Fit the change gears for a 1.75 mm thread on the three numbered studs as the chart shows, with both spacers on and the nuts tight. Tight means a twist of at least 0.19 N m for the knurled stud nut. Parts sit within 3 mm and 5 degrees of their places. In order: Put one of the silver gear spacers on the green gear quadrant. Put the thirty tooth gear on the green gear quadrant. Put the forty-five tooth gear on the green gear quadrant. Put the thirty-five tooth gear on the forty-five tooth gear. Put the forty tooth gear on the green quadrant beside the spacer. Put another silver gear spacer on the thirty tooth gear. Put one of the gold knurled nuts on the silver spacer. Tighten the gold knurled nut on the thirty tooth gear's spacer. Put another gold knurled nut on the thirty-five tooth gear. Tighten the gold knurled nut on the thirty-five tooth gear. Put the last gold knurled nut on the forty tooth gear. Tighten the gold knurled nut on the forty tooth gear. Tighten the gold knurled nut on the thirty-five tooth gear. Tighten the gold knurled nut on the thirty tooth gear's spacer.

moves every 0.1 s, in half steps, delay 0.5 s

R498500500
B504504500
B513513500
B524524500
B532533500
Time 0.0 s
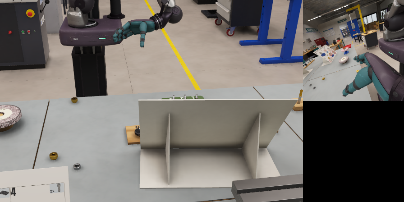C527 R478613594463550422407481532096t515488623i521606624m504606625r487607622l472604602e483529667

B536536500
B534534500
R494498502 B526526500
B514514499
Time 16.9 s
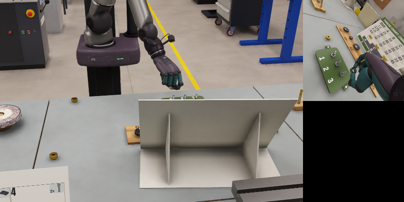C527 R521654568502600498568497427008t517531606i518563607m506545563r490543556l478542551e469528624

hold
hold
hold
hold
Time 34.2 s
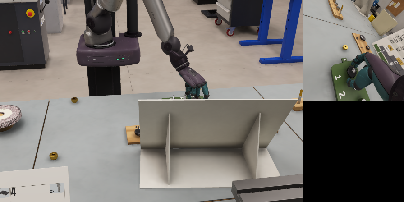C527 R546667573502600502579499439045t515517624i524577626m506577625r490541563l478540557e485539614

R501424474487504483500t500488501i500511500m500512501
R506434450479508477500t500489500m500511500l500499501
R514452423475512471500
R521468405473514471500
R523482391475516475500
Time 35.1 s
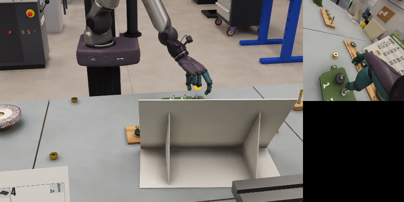C527 R547652566513599492576485437067t515505625i524588626m506588625r490541566l479539560e480534620

R527520391525510527500
R518526413525508527500
R511530436521506523500
R506528464517504517500
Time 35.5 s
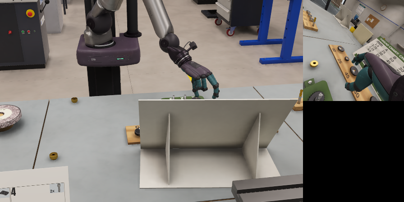C527 R552650547522596481569471434069t515505624i524588626m506589625r490541566l478539560e485539615

R503524484512502511500
R502516494
R500508498504500502500
hold
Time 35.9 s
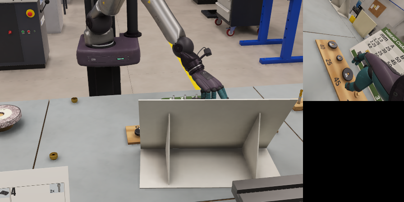C527 R557654530509599491568488427069t515505624i524588626m506589625r490541566l478539560e483548599

hold
R498500502
hold
hold
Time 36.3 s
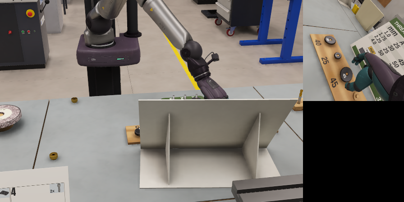C527 R557658525501600499567499426069t515505624i524588626m506589625r490541566l478539560e483554592

hold
hold
hold
hold
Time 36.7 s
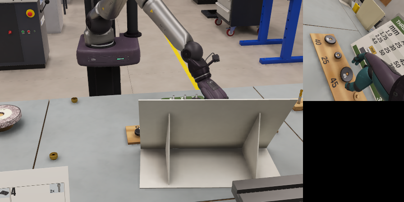C527 R558659525500600500567500426069t515505624i524588626m506589625r490541566l478539560e483555591

R498516502
R498534502
R498544502
R498538502
R498530502
R496522502
R496514502
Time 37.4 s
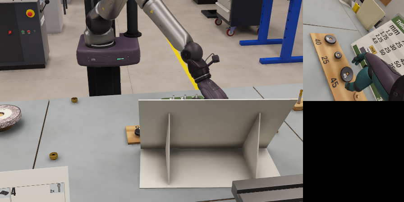C527 R558660525500600500567500426069t515505624i524588626m506589625r490541566l478539560e483555591

hold
R498502502
hold
hold
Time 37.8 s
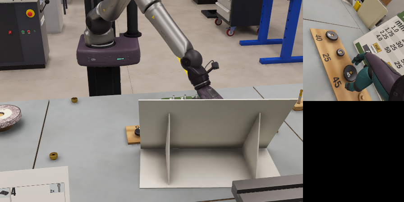C527 R558667525500600500567500426069t515505624i524588626m506589625r490541566l478539560e486559590

hold
Rt500513500i500489500m500488500
hold
Rt500506500i500490500m500489500
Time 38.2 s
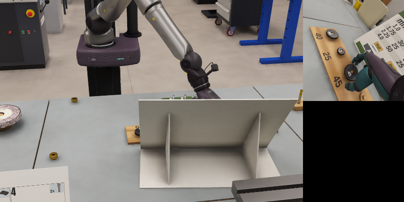C527 R557668525500600500567500426069t515505624i524588626m506589625r490541566l478539560e486559590

Rt501504500i499501500m500501500r500500499l501500499
Rt501511499i499499500m500499499r500500497l501500498
Rt501519497i499496499m500496498l501500497
Rt501517498m500494498r500500497
Rt501517498i499490499m500490498r500500497l501500497
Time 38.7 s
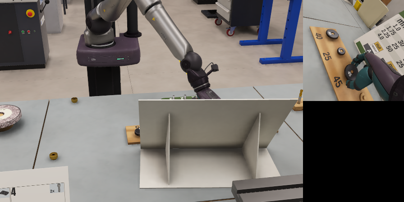C527 R558668525500600500567500426054t515512624i524581626m506581626r490541566l478539560e486559589

Rr500500497
Ri499490499r500500497l501500497
Rr500500497
Rl500500498
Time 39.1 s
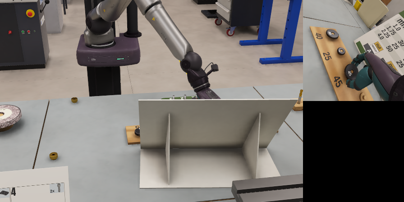C527 R557668525500600500567500426053t515514624i524582626m506582625r490540564l479539558e486559589

R498494502t501518497r500501497l500501498
R498482502
R498464504498500498500
R494442510488502491500r499501499l500501499
